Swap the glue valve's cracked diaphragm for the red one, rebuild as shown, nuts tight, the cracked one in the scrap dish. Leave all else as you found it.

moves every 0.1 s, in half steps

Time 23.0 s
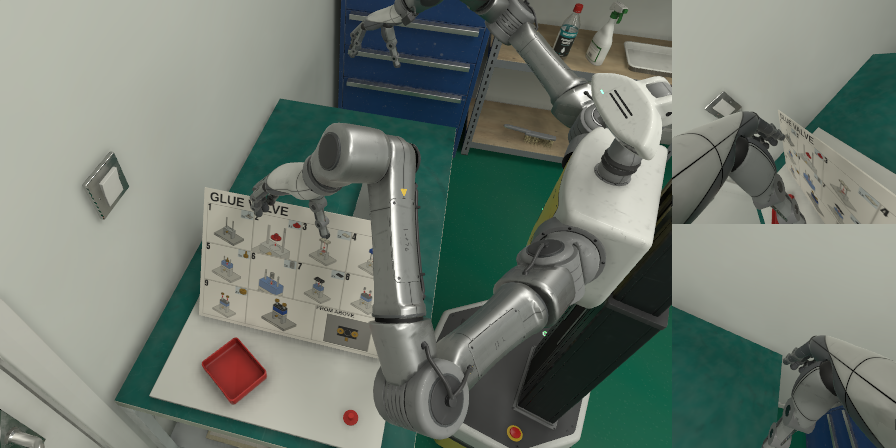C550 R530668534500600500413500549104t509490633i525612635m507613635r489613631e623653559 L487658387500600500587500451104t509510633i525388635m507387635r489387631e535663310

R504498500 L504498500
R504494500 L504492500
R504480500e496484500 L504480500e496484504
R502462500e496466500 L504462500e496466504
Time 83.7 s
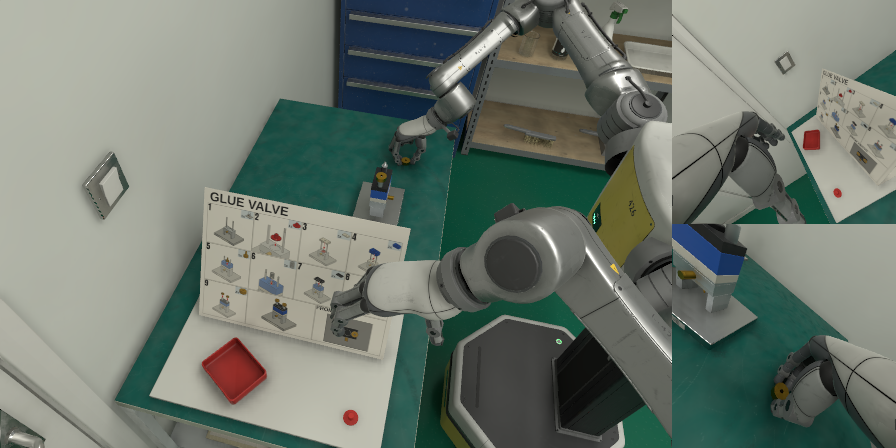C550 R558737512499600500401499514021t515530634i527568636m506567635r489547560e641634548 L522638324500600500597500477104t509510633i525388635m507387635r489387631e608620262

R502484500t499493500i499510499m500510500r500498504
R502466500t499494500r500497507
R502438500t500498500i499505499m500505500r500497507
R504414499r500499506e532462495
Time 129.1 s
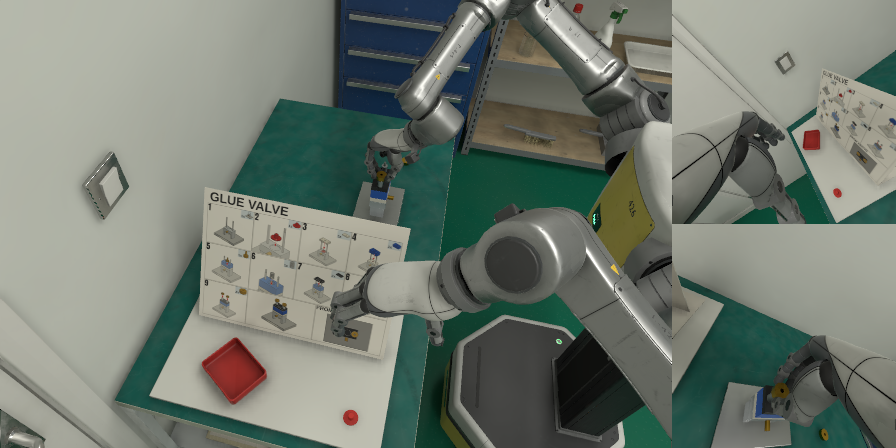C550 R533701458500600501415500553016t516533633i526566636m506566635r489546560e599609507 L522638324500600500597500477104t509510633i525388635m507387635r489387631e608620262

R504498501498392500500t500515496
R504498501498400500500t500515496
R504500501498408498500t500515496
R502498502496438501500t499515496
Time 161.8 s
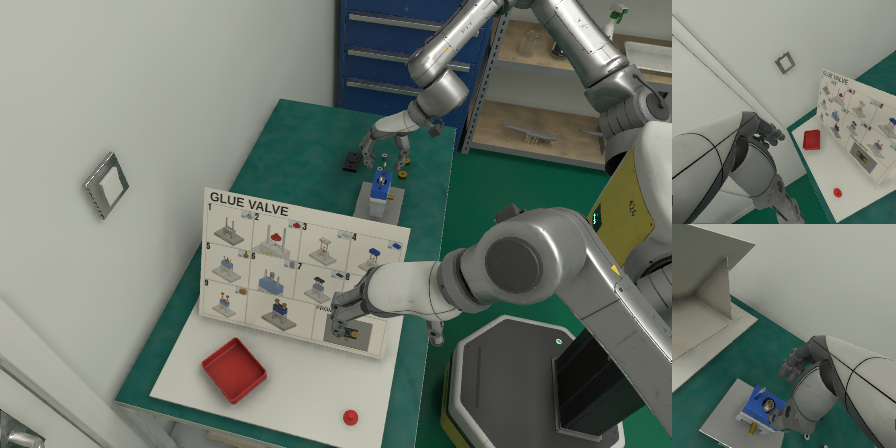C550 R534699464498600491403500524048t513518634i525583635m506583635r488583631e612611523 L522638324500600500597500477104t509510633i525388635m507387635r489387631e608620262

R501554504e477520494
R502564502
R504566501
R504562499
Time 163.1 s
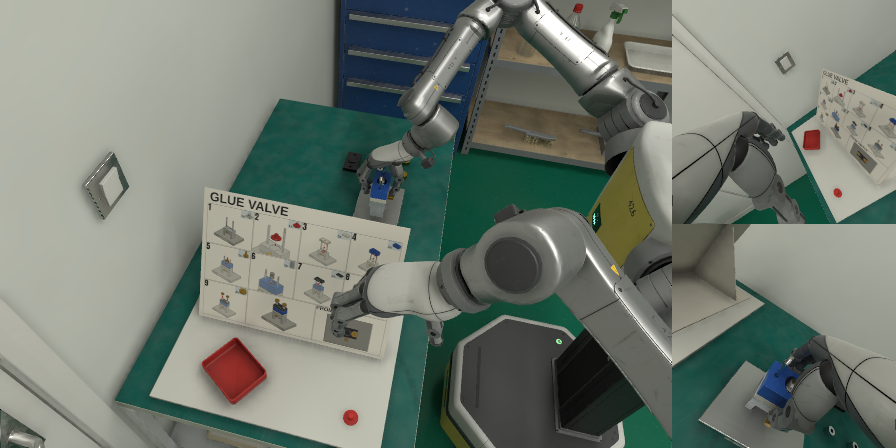C550 R534720464498600491403500524047t513519634i525582635m506582635r489582631e603621521 L522638324500600500597500477104t509509633i525389635m507388635r489388631e608620262

Lt501492500i500508500m500508500r500508500
Rt501505500i500495500m500495500r500495500 L503498504t502491500i500509500m500510500r500510500
Rt500499500i500495500m500495500r500495500 L504498513t502490500i500510500m500511500r500511500
Ri500495500m500495500r500495500 L505498530500502500500t502490500i500510500m500511500r500511500
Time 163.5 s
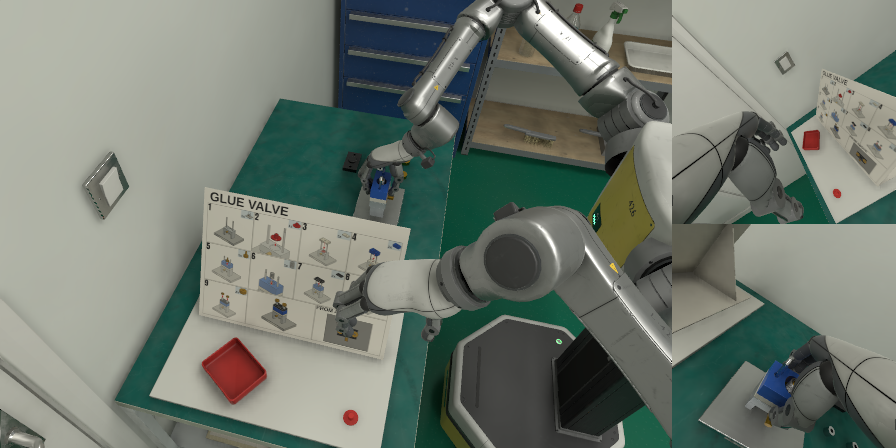C550 R534720464498600491403500524040t514520634i525577636m506577636r489576631e603621521 L522638326500600500597500477080t511497634i525401636m506401635r489400631e608620262

R502500502500498500500t500506499i500498499m500499499r500499500 L508498556500506500500t502489500i500511500m500511500r500511500
R504498501t502517497i500495499m500499499r500499500 L512496581500508500500t502489500i500511500m500511500r500511500
R504492501500500500500t503526494i499491497m500497498r500498499 L513496601500510500500t502489500i500511500m500511500r500511500
R502480502t502525494i499489497m500495498r500497499 L515498613500510500500t502489500i500511500m500511500r500511500
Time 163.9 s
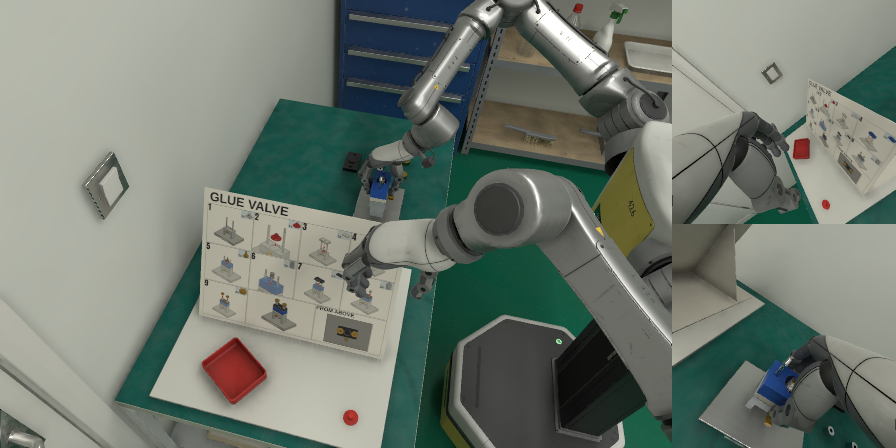C550 R534720464498600491403500524037t514523634i525576635m506577635r488577632e604621521 L524638343501600500596499471053t513484634i525415636m506415635r489414631e602615267

R502464500t502524494i499487497m500493498r500496499 L514500615500510500500t502490500i500511500m500511500r500511500
R502452500t502523494 L516498615500510502500t501491501i500511500m500511500r500511500e451460555
R502446500t502524494e516470497 L515496613502512502500t501492501i500505500m500505500r500505500e453458559
R502444502t502523494 L515496613502512502500t501496500i500506500m500505500r500505500e450460565
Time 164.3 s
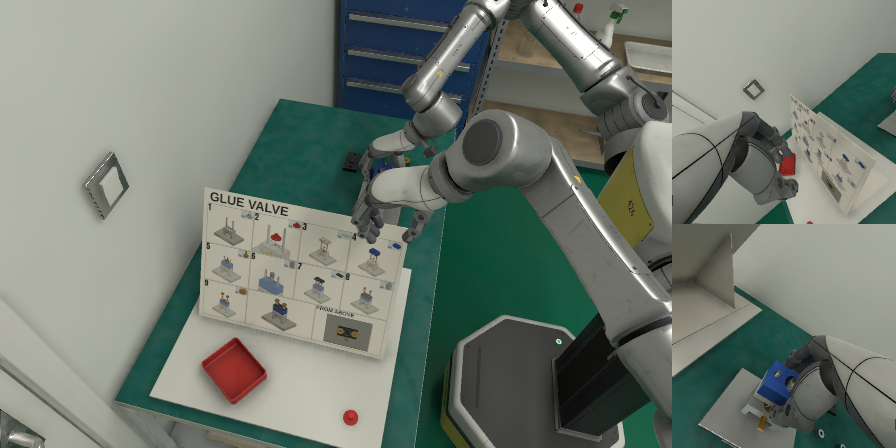C550 R534711464498600491403500524037t514523634i525576635m507576635r488576631e607616521 L526638366500600500593500464031t515473635i525426636m506426635r489425631e592607278

R502444502t502524494 L513498613502512500500t501497500m500504500r500503500e449464570
R502446502t502524494 L514500615500510500500t500498499i500502499m500501499r500503500
R502444502t502524494 L514498615500510500500t501490498i500505499m500502499
R503446504t502524494 L516498615502510502500t500498500i500501500m500501500
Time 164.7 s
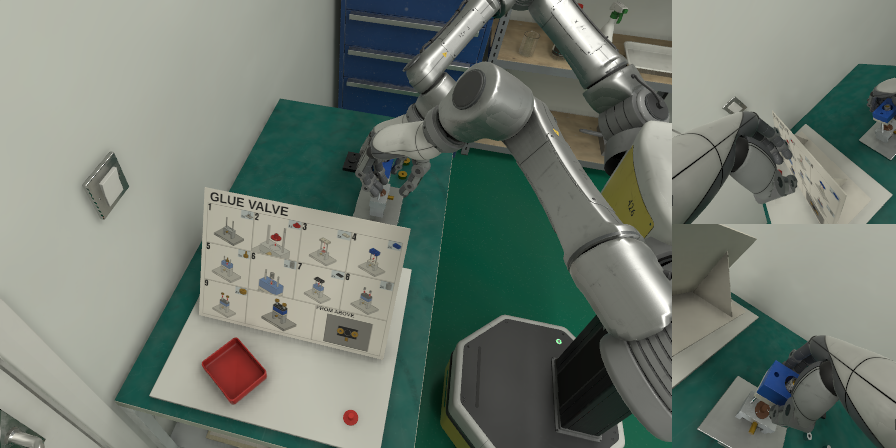C550 R534700465498600491403500524037t514523634i525576635m507577635r488576631e611611522 L528638390501600499590499457021t516467633i525431635m506429635r489429631e582600293

R506450513t502524494 L515498613502512502500t500495499i500503500m500502500e460474584
R511458531t502523494 L513498611502512502500t499503501i500498501m500500501e463476590
R517472552t502523494 L513498613502510500500i500498500e465480593
R520486572t502523494 L516500615502510500500e466486595
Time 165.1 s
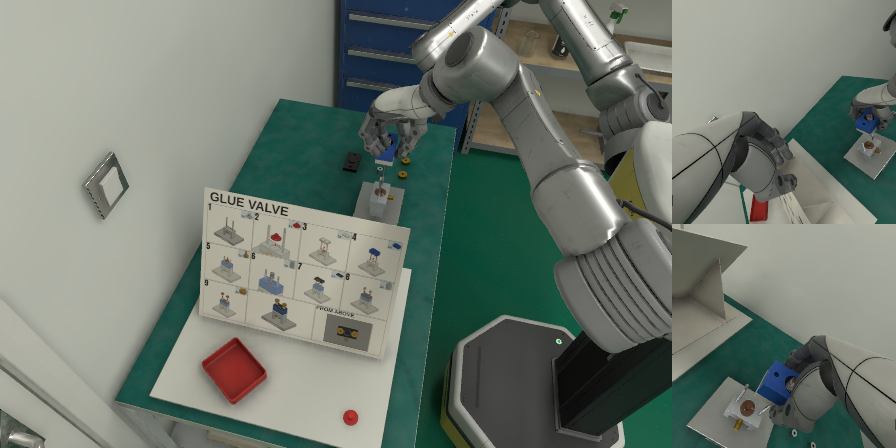C550 R536693472498600492403500524037t514523634i525576635m507577635r488576631e619609526 L530638413501600499587499450022t515468634i525430635m506429636r489429631e574595311

R522496583t502524494 L516498615500510502500e470488598
R525498589t502523494 L513498613500512502500t500501500e473492600
R527498589t502523494 L513498611502510502500e478496599
R527496587t502523494 L513502609502510502500e481502601
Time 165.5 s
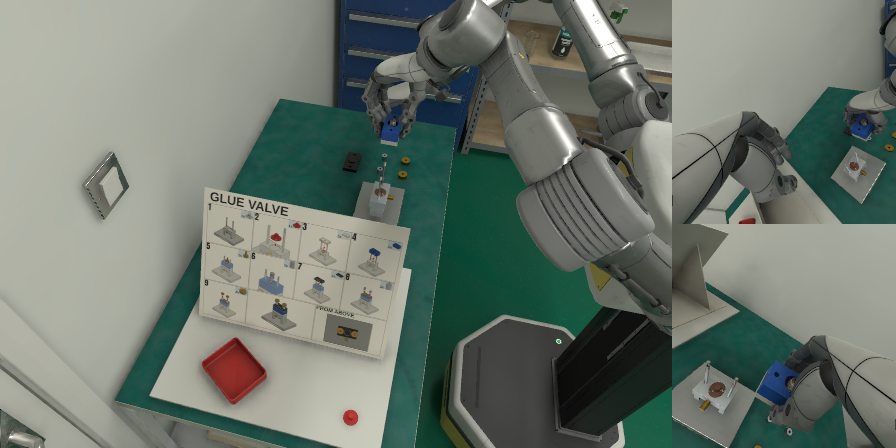C550 R541693491498600491403500523037t514523634i525576635m507577635r488576631e632613536 L532638438500600499583499444024t515469634i525429635m506429636r489429631e569592332

R525496587t502523494 L512510607502510502500e483508600
R523496587t502523494 L512522604502510500500e484514598
R523496587t502523494 L510544594502510500500e483524588
R525496587t502523494 L509566578502508502500
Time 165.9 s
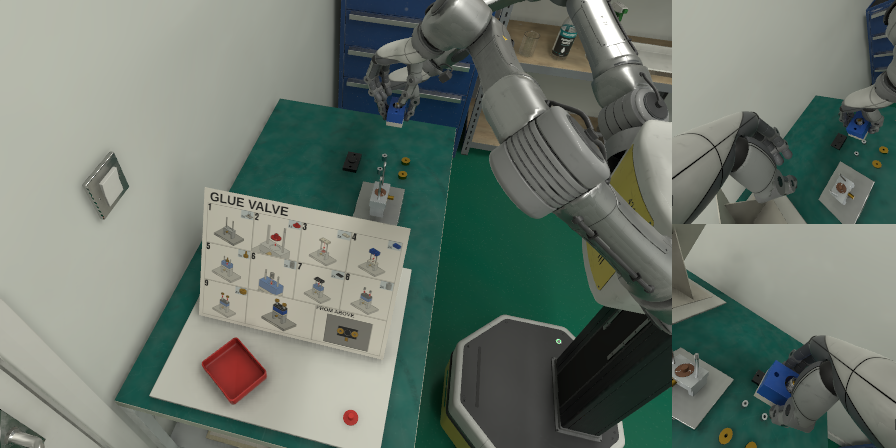C550 R546693510498600491403500524037t514523634i525576635m507577635r488576631e646618543 L534645459501600499579499438024t515469634i525429635m506429636r489429631e567594352

R525496585t502523494 L505588554502506502500
R524496581t502523494 L503602532502504502500
R522496571t502523494 L502610512e471546521
R518494560t502523494 L502612500e472546513
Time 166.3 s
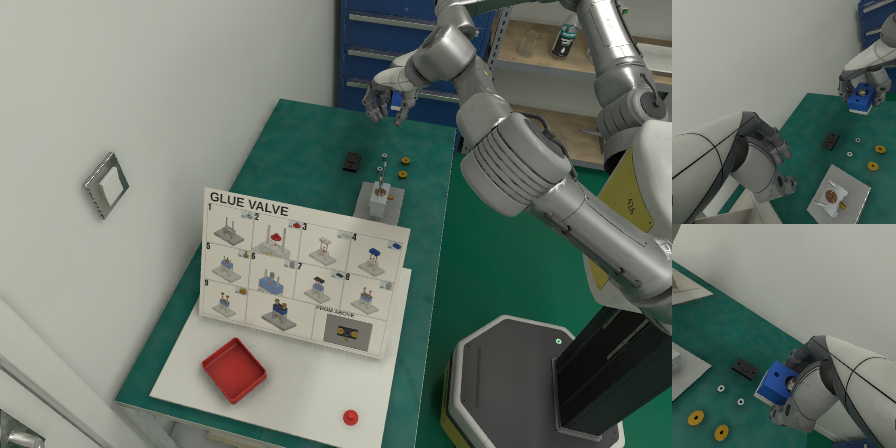C550 R550693526498600491403500523037t514523634i525576635m507577635r488576631e657623547 L535666466500600499577499436024t515469634i525429635m506429636r489429631e561602360

R513494540t502523494 L503612495e469554511
R508496523t502523494 L501612496e468560514
R504496510t502523494 L501604496e470560515
Rt502523494 L501590496e474556515
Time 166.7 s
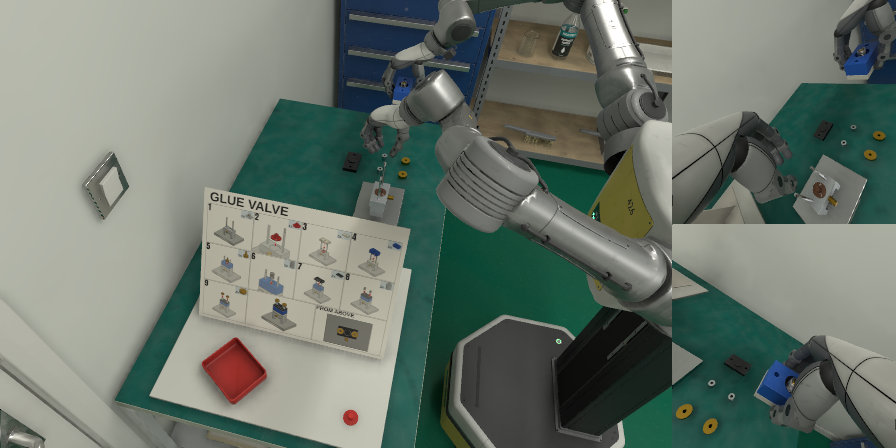C550 R551693531498600491403500524037t514523634i525576635m507577635r488576631e660625548 L535689466500600499577500436024t515469634i525429635m506429636r489429631e555613362

Rt502523494 L501566496e480546512
Rt502523494 L501540496e487530508
Rt502523494 L503518495
Rt502523494 L504504497
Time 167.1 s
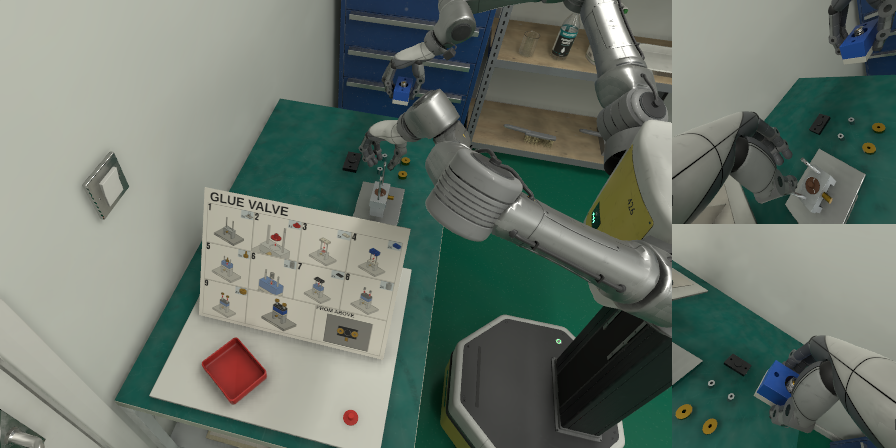C550 R551693531498600491403500524037t514523634i525576635m507577635r488576631e660624548 L535697466500600500577500436024t515469634i525429635m506429636r489429631e553619363

Rt502523494
Rt502523494
Rt502523494
Rt502523494
R503496493t502523494 L501496496
R503494491t502523494 L503494493
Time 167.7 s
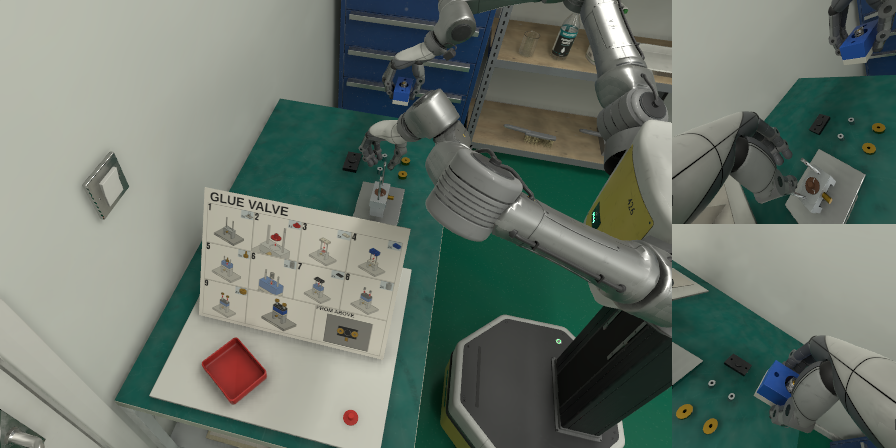C550 R551693531498600491403500524037t514523634i525576635m507577635r488576631e660624548 L535697466500600500577500436024t515469634i525429635m506429636r489429631e553619363

Rt502523494
Rt502523494
Rt502523494
Rt502523494
Rt502523494m500494499 L502500498
Rt502523494r501496499 L501508496
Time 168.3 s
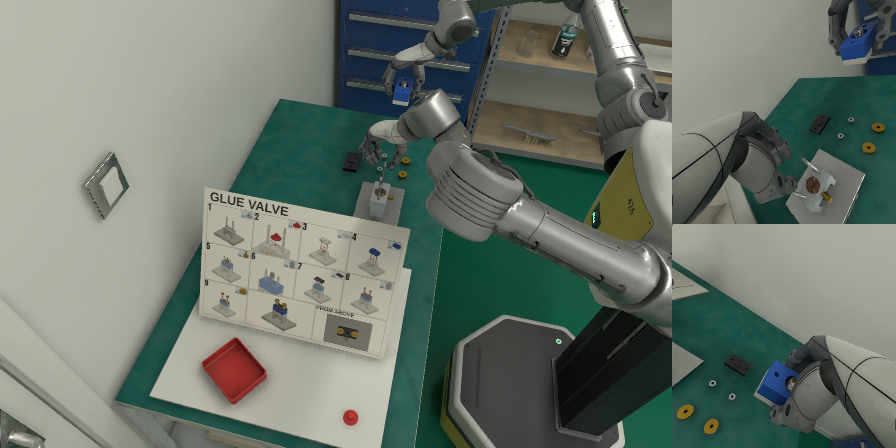C550 R551693531498600491403500524037t514523634i525576635m507577635r488577631e660624548 L535696465500600500577500436024t515469634i525429635m506429636r489429631e553619362

Rt502523495 L503522495
Rt502523494i498487497 L503540495
Rt502523494 L502554498
Rt502523494 L502562498e486546513
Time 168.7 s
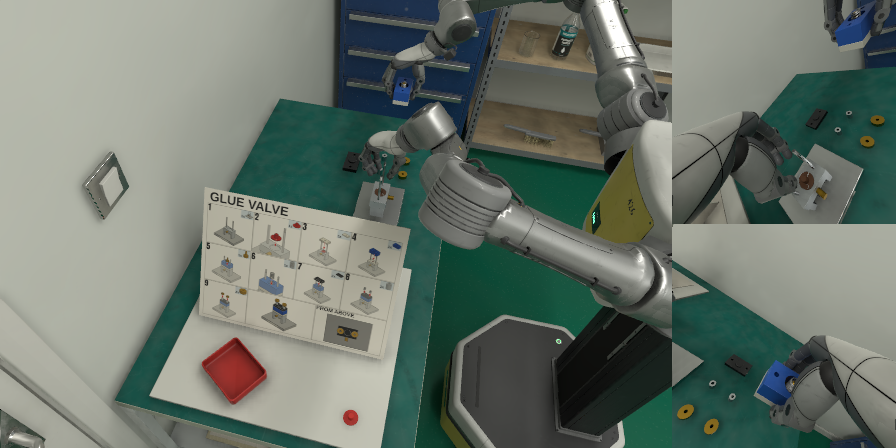C550 R551693531498600491403500524037t514523634i524576635m507577635r489576631e660624548 L535706465500600499577500436024t515469634i525429635m506429636r489429631e551624363

Rt502523494 L502564498e488544512
Rt502523494 L501560496
Rt502523494 L501550496
Rt502523494 L501536496
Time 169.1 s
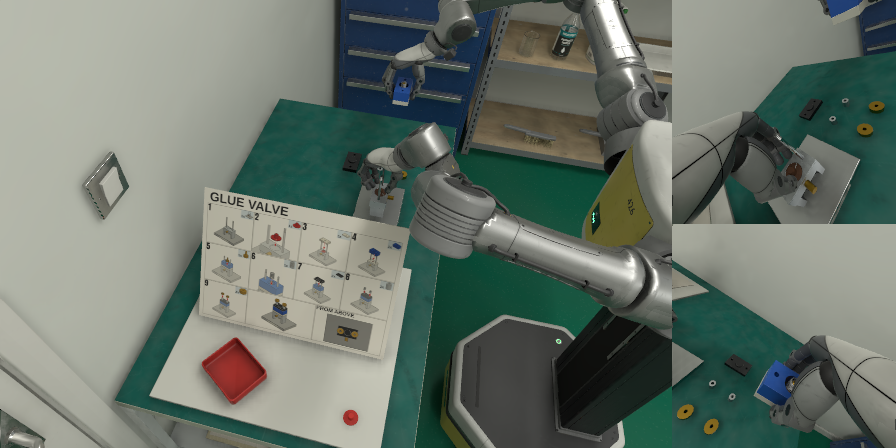C550 R551693531498600491403500524037t514523634i524576635m507577635r489576631e660624548 L535718465500600499577500436024t515469634i525429635m506429636r489429631e548633365

Rt502523494 L502520498
Rt502523494i499487497
Rt502523494 L502500498
Rt502523494
Rt502523494 L502498498
Rt502523494 Lt500498500i500501500m500503500r500502500
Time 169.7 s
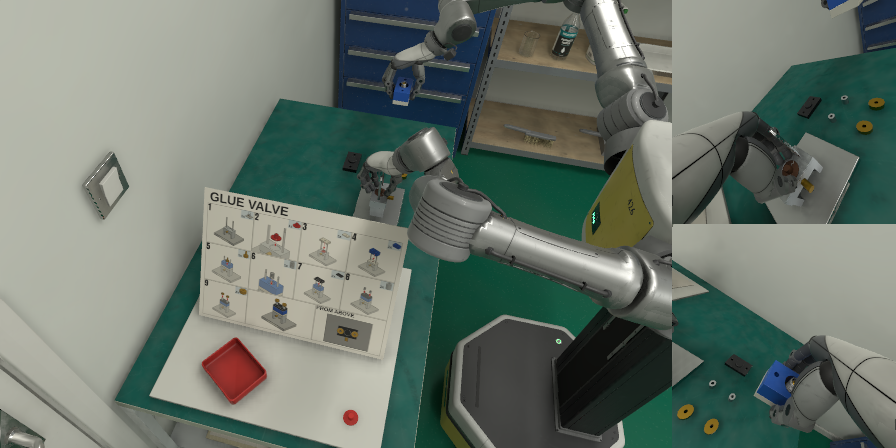C550 R551693531498600491403500524037t514523634i525576635m507577635r489577631e660624548 L535720465500600500577500436024t515469634i525429635m506429636r489429631e548635365

Rt502523494 Lt501495500i500504500m500505500r500505500
Rt502523494 Lm500505500r500505500
Rt502523494 Lt501496500i500504500m500505500r500505500
Rt502523494 Lt501496500i500504500m500506500r500505500
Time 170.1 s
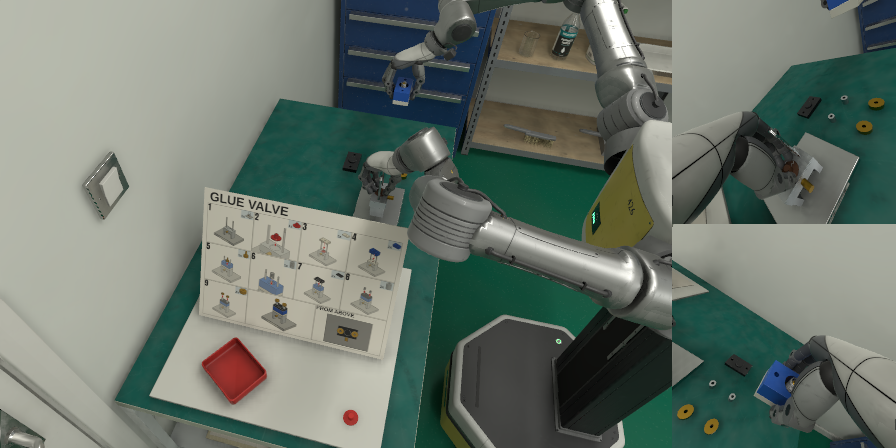C550 R551693531498600491403500524037t514523634i525576635m507577635r489577631e660624548 L535719465500600500577500436014t516464634i525434635m506435636r489435631e548635365

Rt502523494 Lt501496500i500504500m500506500r500505500
Rt502523494 Lt501496500i500505500m500506500r500505500
Rt502523494 Lt501496500i500505500m500506500r500505500
Rt502523494r499496499 Lt500501500i500505500m500501499r500505500
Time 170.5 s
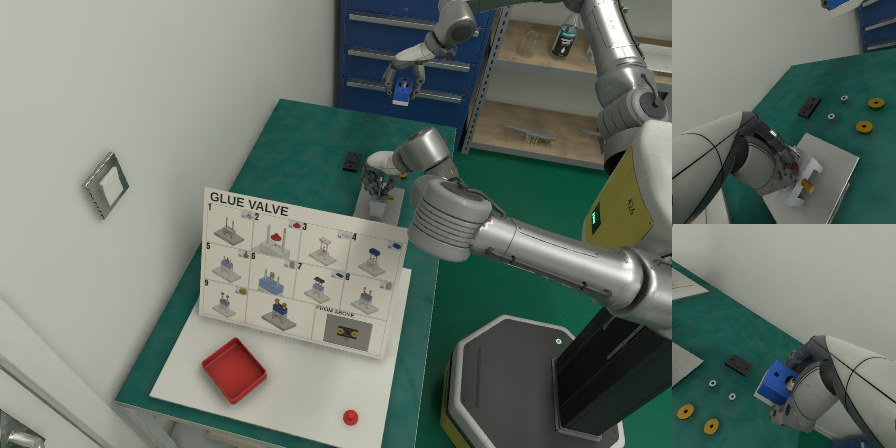C550 R551693531498600491403500524037t514523634i525576635m507577635r489577631e660624548 L535719465500600500577500436006t516462635i525439635m506441637r489441631e548635365

Rt502523494 Li500505500r500505500
Rt502523494 Li500505500
Rt502523494 Lt501494499i500501499m500504499r500504500
Rt502523494 L502498498500498500500t501489497i499502498m500505499
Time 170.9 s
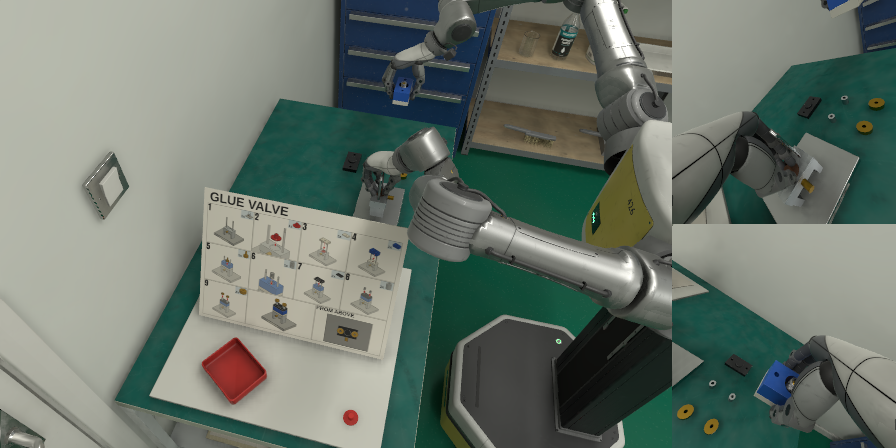C550 R551693531498600491403500524037t514523634i524576635m507577635r488576631e660624548 L535719465500600500577500436005t516463635i525442636m506441635r489446632e548635365

Rt502523494 Lt501491498i499500499m500504500
Rt502523494 L502496498t501493498i499502499m500503499
Rt502523494 L502486498t500494499
Rt502523494 L502470498502502500500t500494499
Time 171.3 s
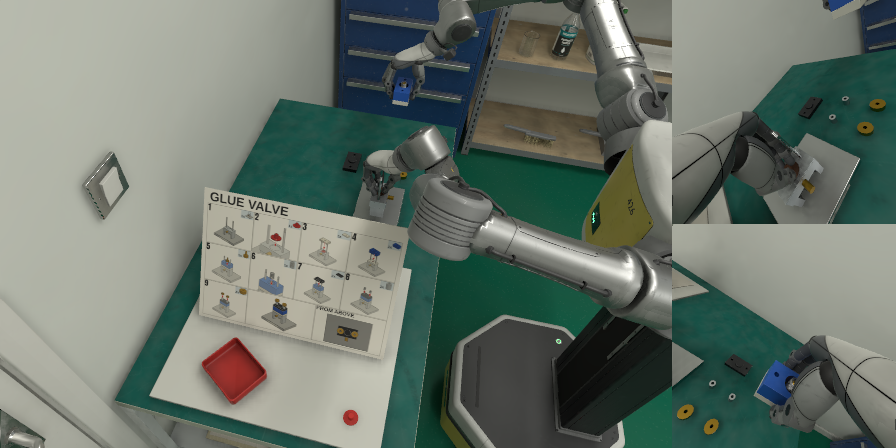C550 R551693531498600491403500524037t514523634i524576635m507577635r488576631e660624548 L535718465500600500578500437004t517461634i525441635m507441636r489447632e548635365

Rt501523494 L502444498t500494498e509462494
Rt501523494 L503420495e517440495
Rt501523494 L504400497
Rt501523494 L504390497t500494498i499504499m500504498
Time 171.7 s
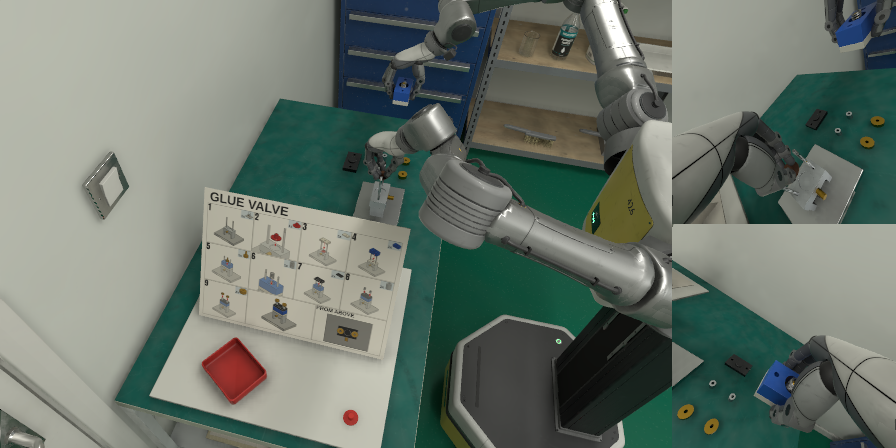C550 R551693531498600491403500524037t514523634i524576635m507577635r488576631e660625548 L535701465500600501577500436003t517461634i525441635m507441636r489447632e551624363

Rt501523494 L499386496t500493498
Rt501523494 L497386492t500493498e529434489
Rt501523494 L493388485t500492498e530436483
Rt501523494 L487392474t500492498
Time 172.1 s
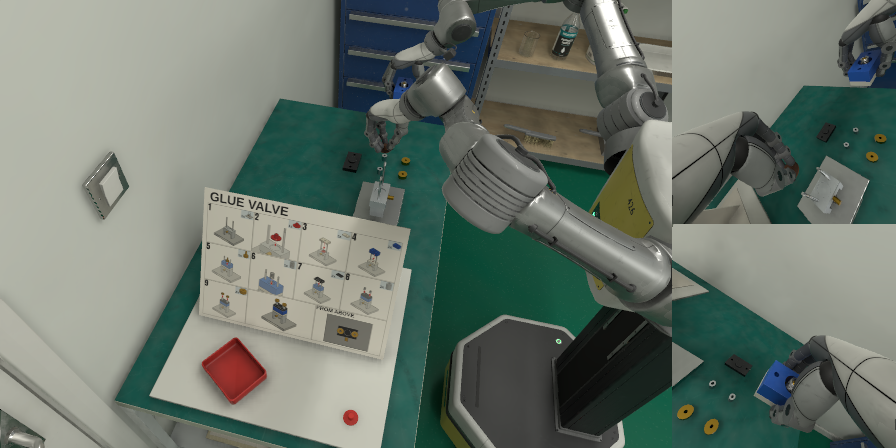C550 R551693531498600491403500524037t514523634i524576635m507577635r488576631e660624548 L534679463500600501577500436003t517461634i524441635m507441636r489447632e556610359

Rt501523494 L474402458t500492498
Rt501523494 L462414442t500492498
Rt501523494m499493498 L451432427t500492498
Rt501523494 L445452416t500492497e505490434
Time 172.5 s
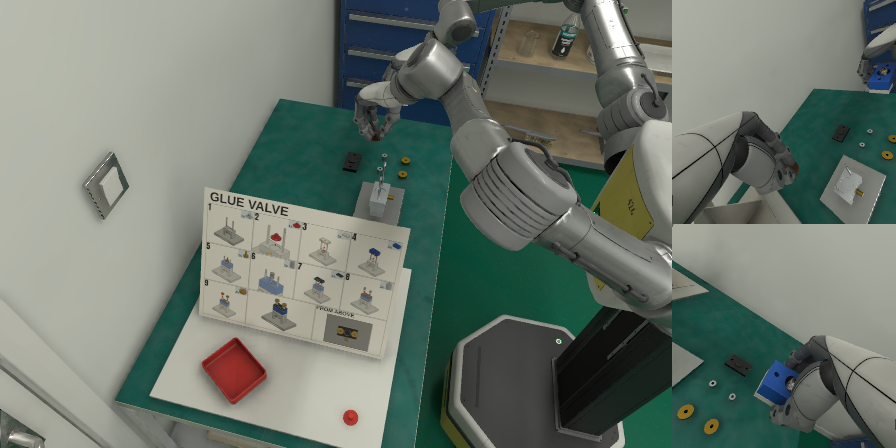C550 R551693531498600491403500524037t514523634i524576635m506576635r488576631e660624548 L525663451500600501577500436003t517460634i524441636m507441636r489447632e559603347

Rt501523494 L440470409t500492497
Rt501523494r501496499 L439484407t500492497
Rt501523494 L439494407t500492498
Rt501523494 L439498407t500493498e499518437
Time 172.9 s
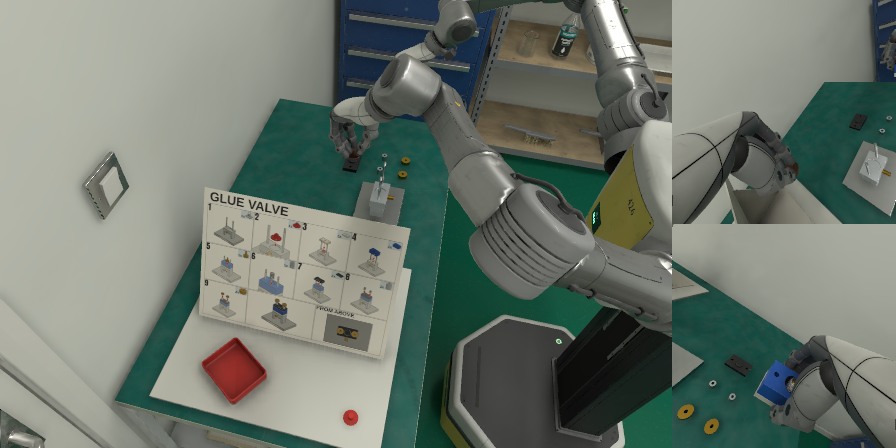C550 R551693531498600491403500524037t514523634i524576635m506576635r489576631e660624548 L513660433500600501577500436003t517460634i524441636m507441636r489447632e559605332

Rt501523494 L437498407t500493498e502516443
Rt501523494 L437498405t500492498e503518445
Rt501523494 L439498405498500500500t500492498i500504498
Rt501523494 L439496405t500492498
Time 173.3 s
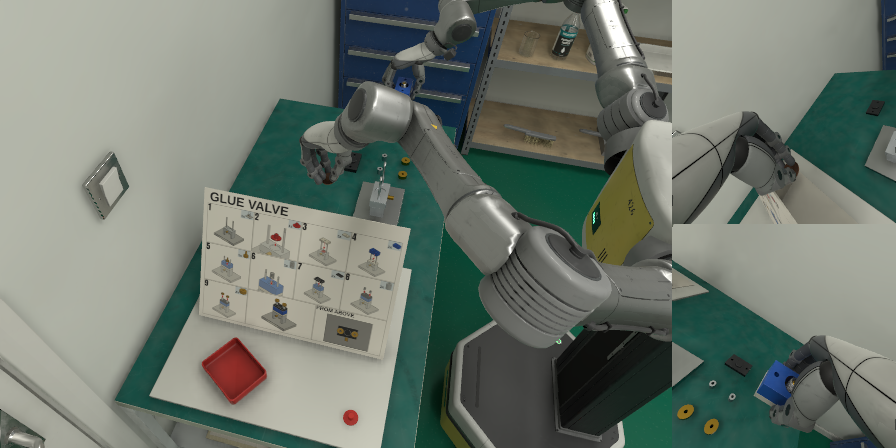C550 R551693531498600491403500524037t514523634i524576635m506576635r489576631e660624548 L499660414500600500577500436003t517460634i525442635m507441636r489447632e561608319

Rt501523494 L439498405t500492498
Rt501523494 L437498405t500492498e504522463
Rt501523494 L437498405t499493498e502520467
Rt501523494 L439498407t499493498m499505498e502520473
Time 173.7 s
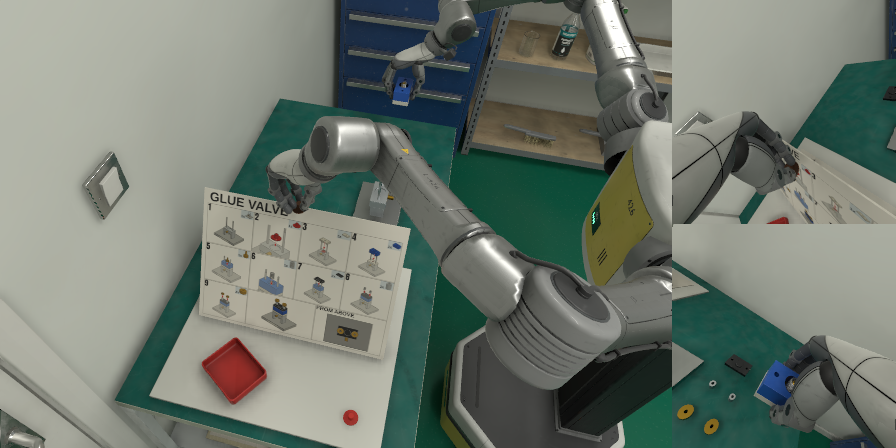C550 R551693531498600491403500524037t514523634i524576635m506576635r489576631e660625548 L486660395501600500577500436003t517460634i525442635m507441636r489447632e562613310

Rt500523494 L439498407t500492498e498522478
Rt500523494 L437498405t500492497e497524482
Rt500523494 L437498407t499492497m500504498e492524489
Rt500523494 L439500407t499493497e491524495
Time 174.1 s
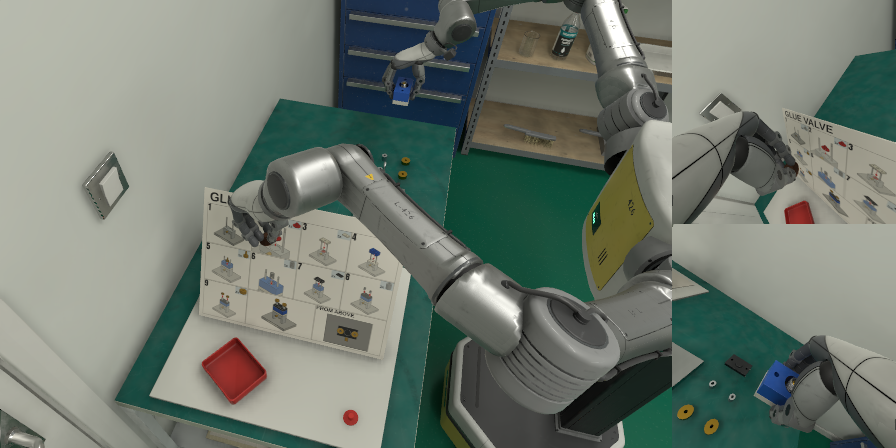C550 R551693531498600491403500524037t514523634i524576635m506576635r489576631e660624548 L473660376501600500577500436002t517460634i525442635m506442636r489447632e562617305

Rt500523494m501493498 L439504407t499493498e488528500
Rt500523494 L439510407t499493498e483530507
Rt500523494 L442530413t499492498e481534509
Rt500523494 L450550421t499492498
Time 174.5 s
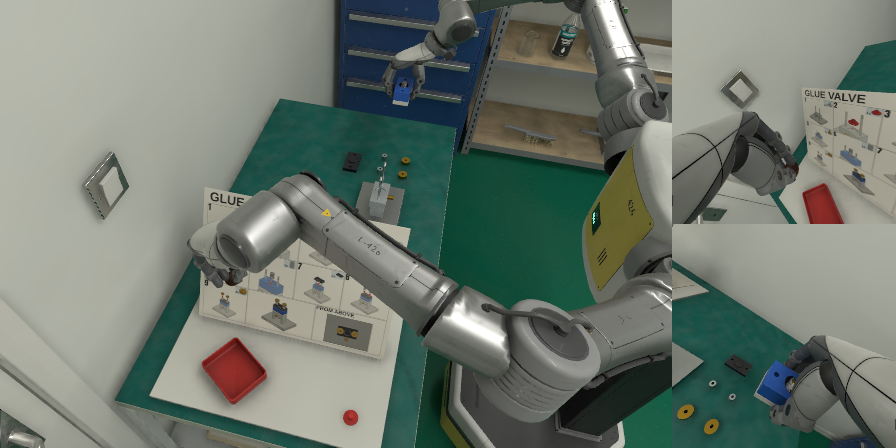C550 R551693531498600491403500524037t514523634i525576635m507576635r489576631e660624548 L461664358501600500577500436003t517460634i525442635m506442636r489447632e559623305

Rt500523494i499488497 L461574438t499492498
R502496498t500523494 L472590456t499492498
Rt500523494 L485602474t499492498e489548494
Rt500523494 L496608489t499492497e490548492
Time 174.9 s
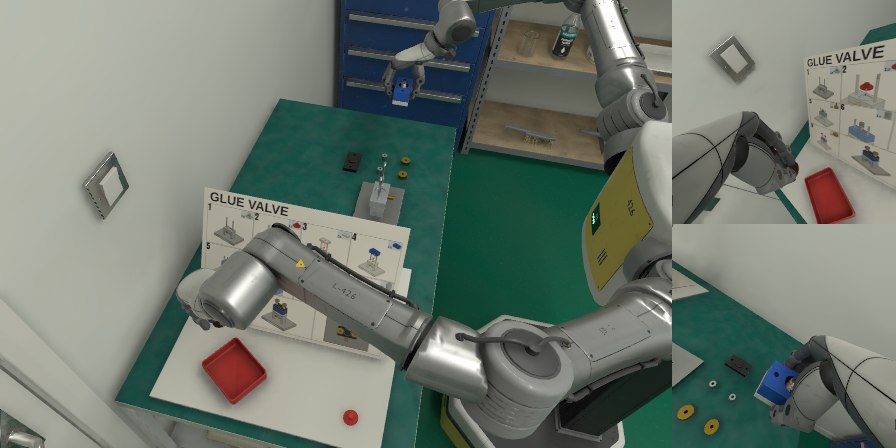C550 R551693530498600491403500524037t514523634i525576635m507576635r489576631e660625548 L455683350501600500577499436003t517460635i525442635m506441636r489447632e556632303

Rt500523494 L501610496t499492497e493546493
Rt500523494 L504610497t499492497e491550495
Rt500523494 L504608497t499493498e490550500
Rt500523494 L504606499t499493498e489552504
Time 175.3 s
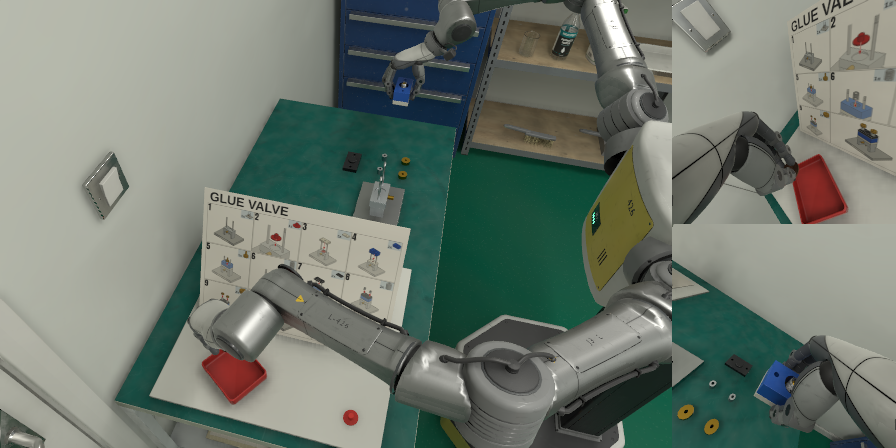C550 R551693530498600491403500524037t514523634i525576635m507576635r489576631e660625548 L455706349501600500577499436003t517460634i525442635m506441636r489447632e555641301

Rt500523494m499493498 L502598498t499493498e487552508
Rt500523494 L502584500t499492498e490546510
Rt500523494 L504560499t499492498e491532510
Rt500523494 L504536497t499492498
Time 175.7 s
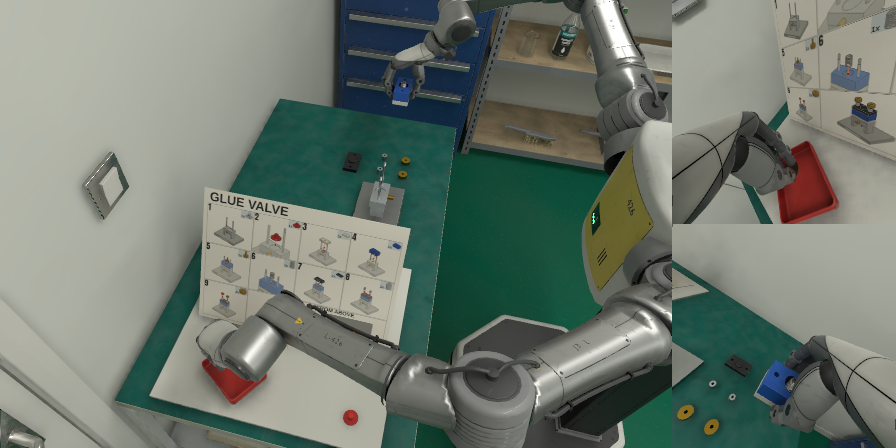C550 R551693530498600491403500524037t514523634i525576635m506576635r489576631e660624548 L455722349501600500577499436003t517460634i525442635m506441636r489447632e553649302

Rt500523494 L504514497t499492498
Rt500523494 L504502499500500502500t499492497
Rt500523494r499496499 Lt499492497
Rt500523494 Lt499492497
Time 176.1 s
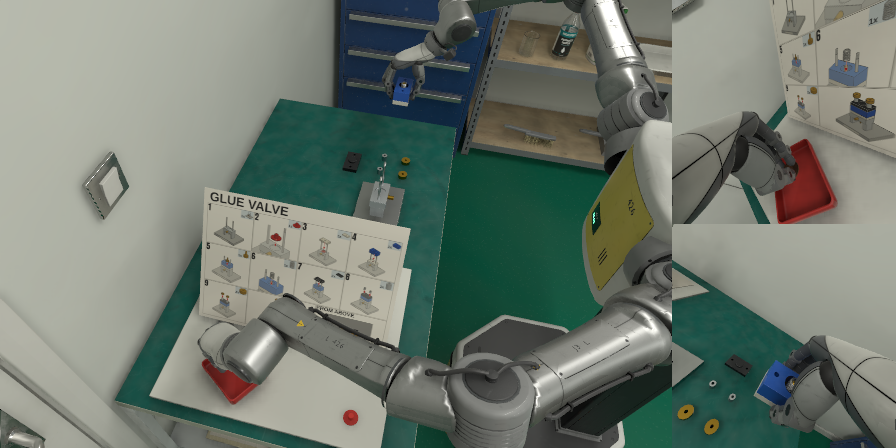C550 R551693530498600491403500524037t514523634i525576635m506576635r489576631e660624548 L455724349500600500577500436002t517460634i525442635m506441636r489447632e553650301

Rt500523494 Lt498493498
Rt500523494 Lt498493498
Rt500523494 L502498500t498493498
Rt500523494 Lt498492498
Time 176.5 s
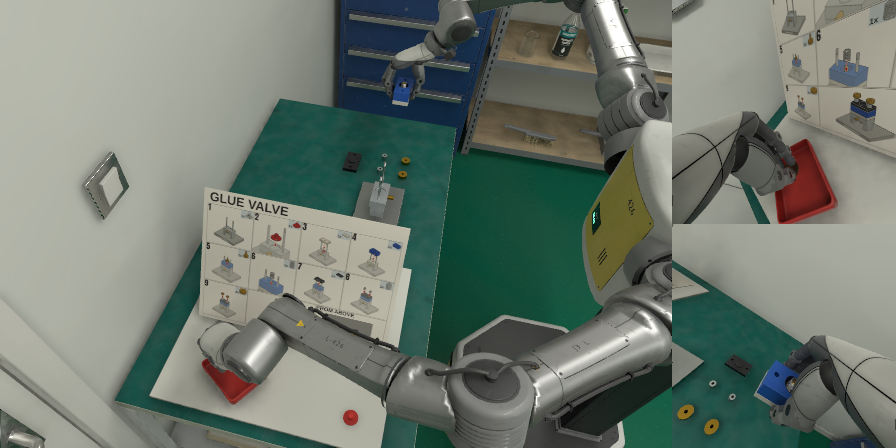C550 R551693530498600491403500524037t514523634i524576635m506576635r488576631e660624548 L455724349500600500577500436003t517461634i525442635m506442636r489447632e553650302

Rt500523494 Lt498492498
Rt500523494 L504498499t498492498
Rt500523494 Lt498492497
Rt500523494 Lt498492497
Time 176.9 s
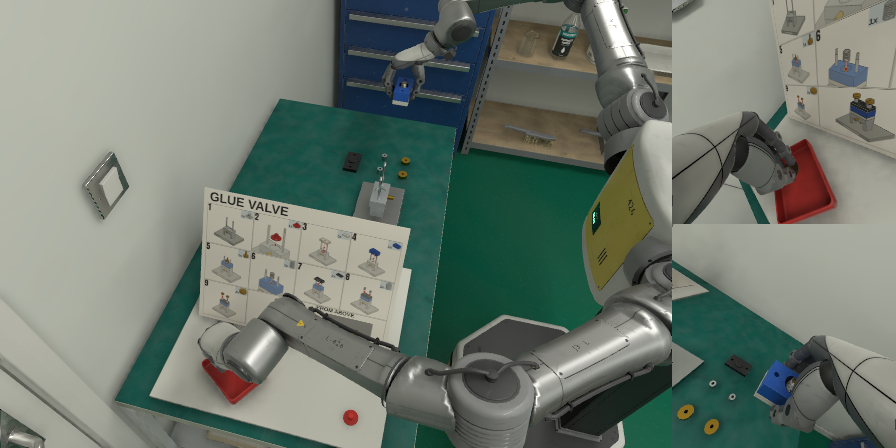C550 R551693530498600491403500524037t514523634i524576635m506576635r488576631e660624548 L455724350500600500577500436002t517460634i525442635m506441636r489447632e553650302

Rt500523494 L504504501t498492497
Rt500523494 L507514507t498493498
Rt500523494 L507530507502500500500t498493498
Rt500523494 L505544503t498493498
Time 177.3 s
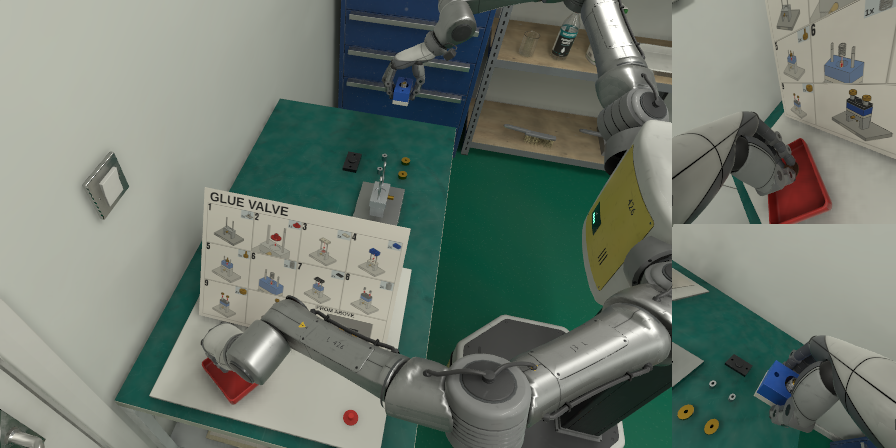C550 R551693531498600491403500524037t514523634i524576635m506576635r488576631e660624548 L456728351500600500577500436003t517461634i525442635m506442636r489447632e553652302

Rt500523494 L502544500t498492498
Rt500523494 L502532500t498492498
Rt499523494r501496499 L504514497t498492498
Rt499523494 Lt498492497
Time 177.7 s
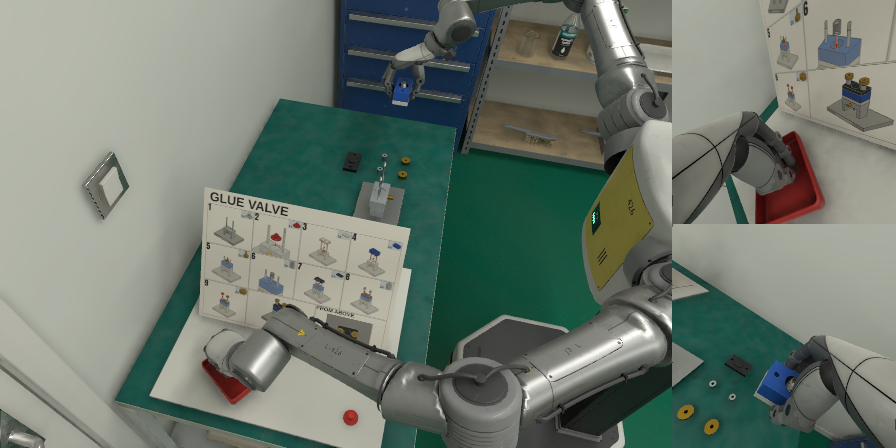C550 R551693530498600491403500524037t514523634i524576635m506576635r489576631e660624548 L456734351500600501577500436002t517460634i525442635m506442636r489447632e552656303

Rt499523494 Lt498492498
Rt499523494 Lt498492498
Rt499523494 Lt498493498
Rt499523494 Lt499497499i499502500m500502500
